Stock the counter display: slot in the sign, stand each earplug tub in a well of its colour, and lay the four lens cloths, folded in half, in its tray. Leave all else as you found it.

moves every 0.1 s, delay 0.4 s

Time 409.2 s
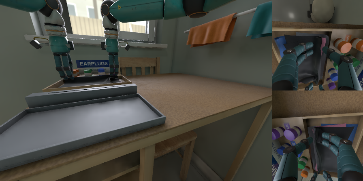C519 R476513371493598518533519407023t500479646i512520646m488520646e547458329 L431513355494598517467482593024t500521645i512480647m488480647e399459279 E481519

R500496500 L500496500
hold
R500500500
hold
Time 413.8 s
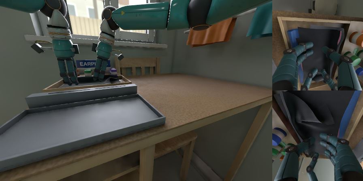C519 R457520354466594502531513406012t500485645i512514646m488514646e547467328 L436519343492598521466478591024t500521645i512480647m488480647e392463272 E481519

hold
R500501499
R500501498 L499501499
R499500497 L498501499
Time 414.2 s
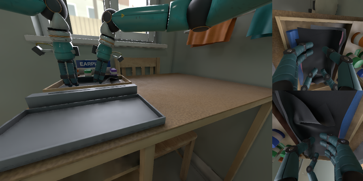C519 R457522354466594502531513406012t500485645i512514646m488514646e547468328 L436521343492598521466478591024t500521645i512480647m488480647e392463272 E481519

R499500496 L498500499
R498500495 L498500499
R499500495 L497500498
R499500495 L497500498
R499500495 L497500499
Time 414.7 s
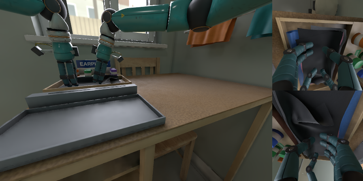C519 R457522353466594502531513406012t500485645i512514646m488514646e547468328 L435521343492598521466478591024t500521645i512480647m488480647e392463272 E481519

R498500495 L497500499
R498500495 L497500498
R498500495 L497500498
R499500495 L497500499
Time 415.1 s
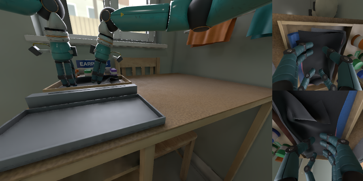C519 R456522350466594502531513406012t500485645i512514646m488514646e547468328 L434521342493598521466478591024t500521645i512480647m488480647e391463271 E481519

R499500495 L497500499
R499501495 L497500498
R498501496
R499500497 L498500499i500500499
